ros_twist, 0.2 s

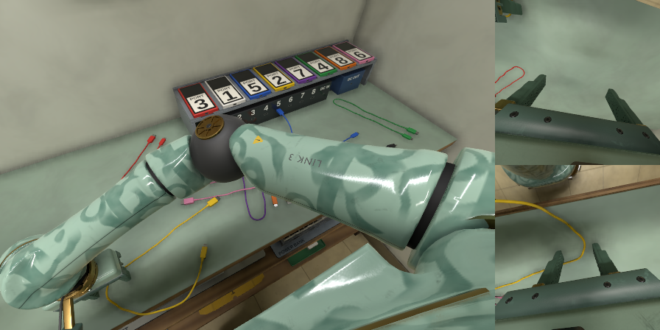R 360 166 837, 12 0 -99, -5 100 0, 54. L 425 362 986, 26 1 -97, 0 100 1, 110. Base. Head -29 52. Camera 132 -36 1368, 54 -30 -78, -48 -88 0

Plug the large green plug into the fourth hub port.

right_twist: {linear: {x: -0.007, y: -0.005, z: 0.054}, angular: {x: -0.04, y: 0.02, z: 0.00}}
right_gripper: {position: 0.055}
left_twist: {linear: {x: 0.000, y: 0.000, z: 0.000}, angular: {x: 0.00, y: 0.00, z: 0.00}}
left_gripper: {position: 0.110}
cmd_vel: {linear: {x: 0.000, y: 0.000}, angular: {z: 0.00}}
head: {pan: 0.00, tilt: 0.00}
